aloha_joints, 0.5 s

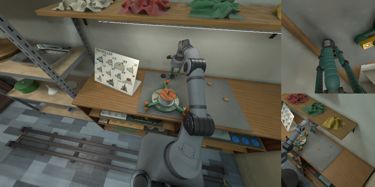R joints 22 -29 57 43 -26 87 63, 731 7 53, 11 0 -99, -98 -17 -11, 48. Torso joints 690. Base. Camera 14 183 675, 58 11 -81, 18 -98 0
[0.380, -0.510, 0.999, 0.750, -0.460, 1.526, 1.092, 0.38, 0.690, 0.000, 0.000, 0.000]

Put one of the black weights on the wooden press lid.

[0.686, -0.917, 0.629, 1.248, -0.417, 1.372, 1.256, 0.31, 0.690, 0.000, 0.000, 0.000]
